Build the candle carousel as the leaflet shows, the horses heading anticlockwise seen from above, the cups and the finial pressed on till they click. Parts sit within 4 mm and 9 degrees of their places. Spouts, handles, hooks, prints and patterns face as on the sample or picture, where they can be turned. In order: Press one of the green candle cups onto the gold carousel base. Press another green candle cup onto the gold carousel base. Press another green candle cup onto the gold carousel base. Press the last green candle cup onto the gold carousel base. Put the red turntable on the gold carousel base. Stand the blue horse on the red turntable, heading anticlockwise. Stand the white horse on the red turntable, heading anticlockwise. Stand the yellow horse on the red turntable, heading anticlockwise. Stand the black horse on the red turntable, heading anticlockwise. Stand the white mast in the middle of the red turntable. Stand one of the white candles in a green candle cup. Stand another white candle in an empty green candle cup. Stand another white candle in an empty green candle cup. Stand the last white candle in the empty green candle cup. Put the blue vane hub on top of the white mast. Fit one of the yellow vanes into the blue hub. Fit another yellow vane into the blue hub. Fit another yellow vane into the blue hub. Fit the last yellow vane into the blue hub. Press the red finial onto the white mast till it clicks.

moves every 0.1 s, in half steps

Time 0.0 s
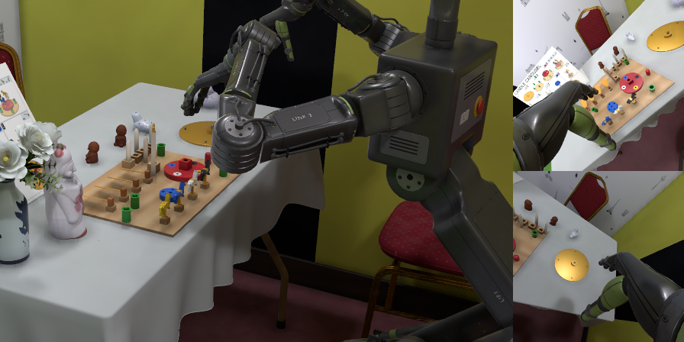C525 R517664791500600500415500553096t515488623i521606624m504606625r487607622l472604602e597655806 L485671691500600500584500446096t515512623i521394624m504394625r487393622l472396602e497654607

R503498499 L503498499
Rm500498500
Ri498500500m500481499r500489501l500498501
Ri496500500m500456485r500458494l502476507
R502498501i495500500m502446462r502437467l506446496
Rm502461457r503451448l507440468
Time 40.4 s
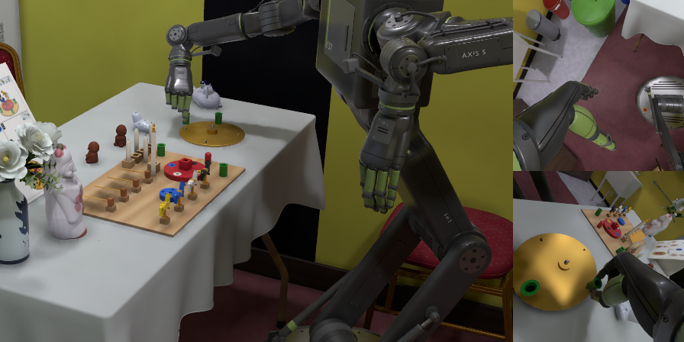C525 R460717806500600498509498400008t516530624i516560626m507545562r490543556l478542551e520645812 L563656583538583542555444562096t515512623i521394624m504394625r487393622l472396602e633589590

hold
hold
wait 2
R499500497
R499500496
hold
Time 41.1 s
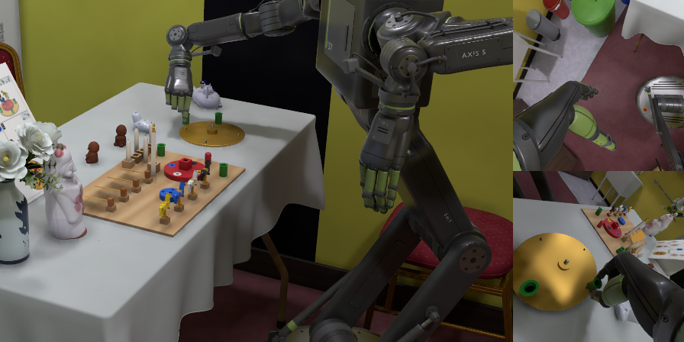C525 R460717805500600498509498400008t516530624i515560626m507545562r490543556l478542551e520645812 L563656583538583542555444562096t515512623i521394624m504394625r487393622l472396602e633589590

hold
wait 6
R500500500497500501500
R499502502
R501504503496500501500
R500506500
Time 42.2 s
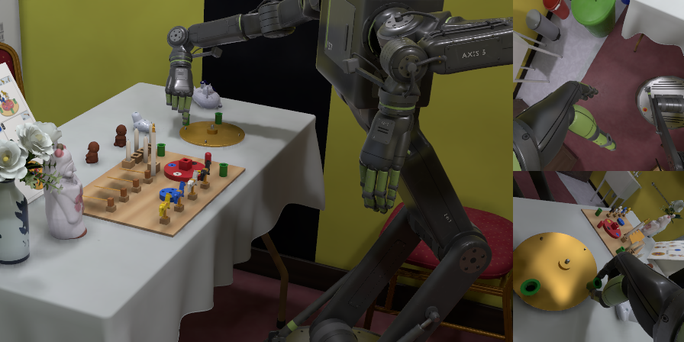C525 R460718806500600496509496400008t516530624i515560626m507545562r490543556l478542551e520646811 L563656583538583542555444562096t515512623i521394624m504394625r487393622l472396602e633589590

R498508499
R500508500
R500510500
R501510498
R501510498
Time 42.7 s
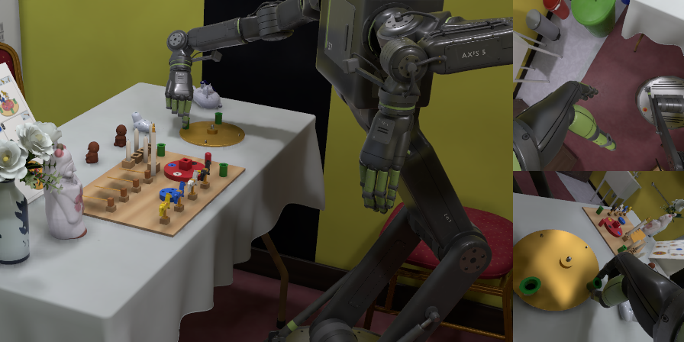C525 R460721806499600496509496400008t516530624i516560626m507545562r490543556l478542551e518647810 L563656583538583542555444562096t515512623i521394624m504394625r487393622l472396602e633589590

R500508500
R498508499
R501510498t500509498i502490497m500500501
R501512498t500511497i502488496
R500498500t500513496i502486495
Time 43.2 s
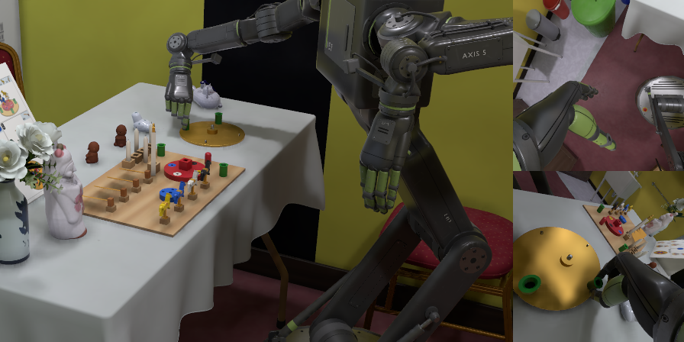C525 R459723806499600496509496400007t515530624i516559625m507545563r490543556l478542551e518649809 L563656582538583542555444562096t515512623i521394624m504394625r487393622l472396602e633589590

Rt501514496
Rt502514496
hold
hold
hold
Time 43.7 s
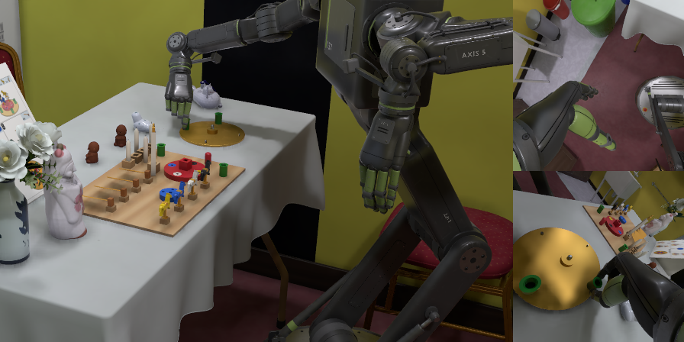C525 R459722806499600496509496400007t515530624i516559625m507545563r490543556l478542551e518648809 L563656583538583542555444562096t515512623i521394624m504394625r487393622l472396602e633589590

R501498498t501509498i501491497
Rt500502499i500498499
Rt500499500i500502500
Rt500497500i499503500
Rt500494500i499509500m500500501r500499501l500500501
Rt501493500i500509500m500498504r500498503l500498504
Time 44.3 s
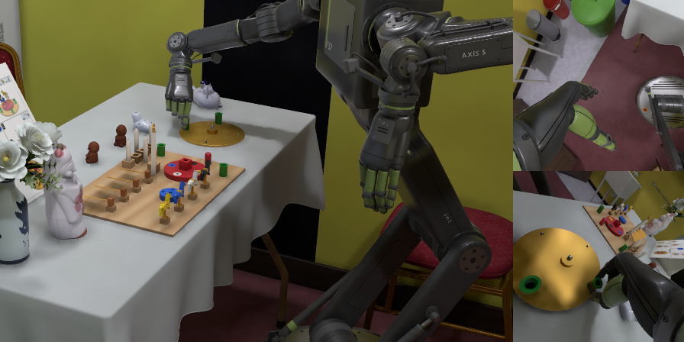C525 R460722806499600496509496400011t514527624i515562625m507545563r490543556l478542551e518648809 L563656583538583542555444562096t515512623i521394624m504394625r487393622l472396602e633589590

Rt501497500i500506500m500497505r500497504l500499503
Rt500501500m499500506r500499506l501499504
R500496500m499500506r500499504
R500494500m500500503
R500490500502500501500m500500502r500500502l500500502
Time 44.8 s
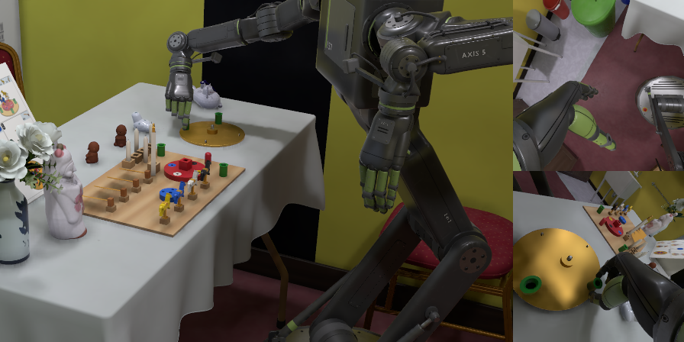C525 R460722806499600496509496400017t515524624i515570625m506543571r490540563l478540556e518648810 L563656583538583542555444562096t515512623i521394624m504394625r487393622l472396602e633589590

R499478497504500499500m500500502r500500502
R499468497504500499500r500500502l500500502
R501468498504500499500m500500502r500500502
R500474500504500499500
Rm500501501l501499501
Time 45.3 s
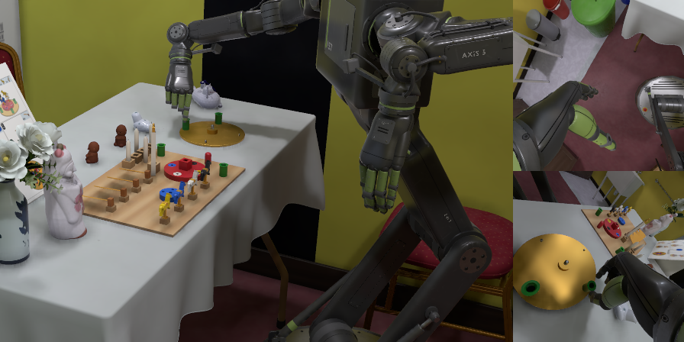C525 R460716806500600499509499400017t515524624i515570625m506543574r490540565l478540558e521644813 L563656583538583542555444562096t515512623i521394624m504394625r487393622l472396602e633589590

hold
hold
R501498498t500504500i500495500
R503498499
R504498499t500504500i500495500
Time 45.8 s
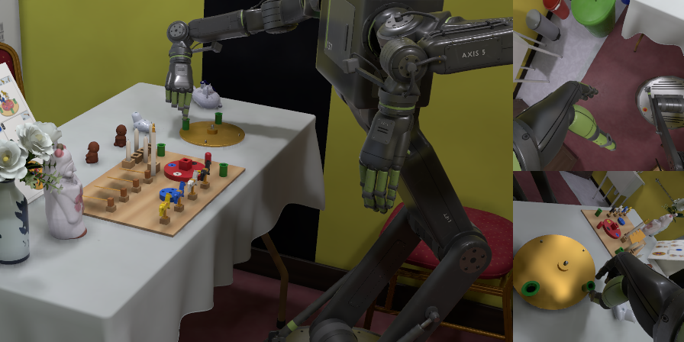C525 R460715806500600500509500400013t515527624i515567626m506544574r490540566l479539559e521643813 L563656583538583542555444562096t515512623i521394624m504394625r487393622l472396602e633589590

Rt500503500i500495500
Rt500503500i500495500
Rt500503500i500494500
Rt500503500i501494500
Rt500503500i501494500
